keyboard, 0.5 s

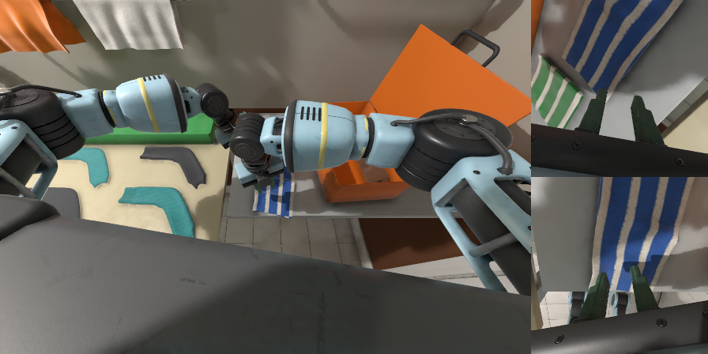R 0 461 260, 15 99 1, 93 -14 33, 29. L -52 462 407, 40 91 2, -86 39 -33, 33. Base. Head 9 57. Camera 1307, 0 84 54, 100 0 0

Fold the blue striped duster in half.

R> d39 r4 w18 k3 q18 j5 z4 L> a1 r5 s8 k10 q15 j7 z3
